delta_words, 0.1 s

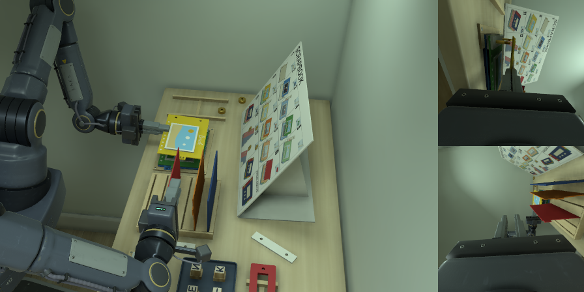R -77 750 719, 16 0 99, 0 100 0, 15. L -136 911 1103, 99 7 -11, 7 -100 -1, 1. Base. Camera 966, 1 66 75, 100 -2 0

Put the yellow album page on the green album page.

R right 0 L down 5 close 1 B500500500
